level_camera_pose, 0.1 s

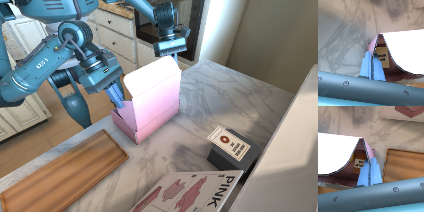R -114 325 350, 41 89 -20, -42 -1 -91, 2. L 63 327 525, 21 90 -38, -89 2 -46, 2. Base. Camera 511, 1 69 72, 100 -1 0
R472581337541589480458499409002 L516582381521590462411502454002 B500500500

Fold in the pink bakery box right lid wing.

R472582341538586466433500426000 L512583381535587465428501431004
